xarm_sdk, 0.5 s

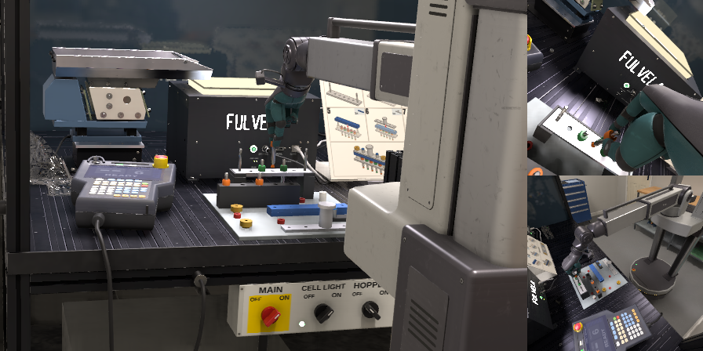R 896 70 137, -1 0 -100, 100 0 -1, 0, tips 16 37 121, 16 61 122, 7 33 70, -8 29 64, -17 31 56. Base. Camera -885 638 509, 93 -29 -23, -28 -96 6
arm.set_servo_cartesian([896.2, 69.7, 136.6, -179.4, -0.2, 89.8])
arm.set_gripper_position(0)
arm.move_thumb(15.7, 36.8, 121.5)
arm.move_index(15.7, 61.4, 122.1)
arm.move_middle(6.7, 32.7, 70.0)
arm.move_ring(-7.7, 29.1, 64.2)
arm.move_little(-17.0, 31.3, 56.5)
base.move(0.0, 0.0, 0.0)

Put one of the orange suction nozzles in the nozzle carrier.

arm.set_servo_cartesian([899.1, 68.7, 132.4, -179.6, -0.1, 89.8])
arm.move_thumb(20.1, 60.4, 110.2)
arm.move_index(19.0, 39.9, 115.3)
arm.move_middle(6.7, 32.8, 70.0)
arm.move_ring(-7.9, 29.4, 62.9)
arm.move_little(-16.5, 31.3, 57.3)
base.move(0.1, 0.2, 0.0)
